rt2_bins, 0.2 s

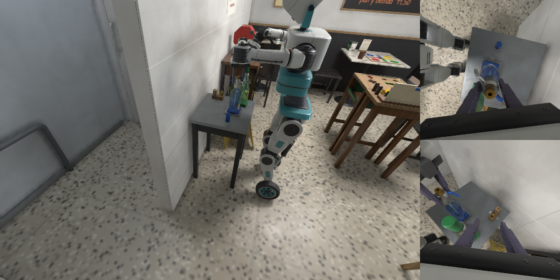R 425 -233 1026, 48 33 -81, 57 -82 0, 60. L 397 2 950, 0 0 -100, 93 36 0, 52. Base. Camera 214 1318 1496, 21 -74 -64, -95 -30 4

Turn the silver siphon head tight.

0 128 128 128 128 128 128 135 128 128 128 128 128 128 127 128 128 128
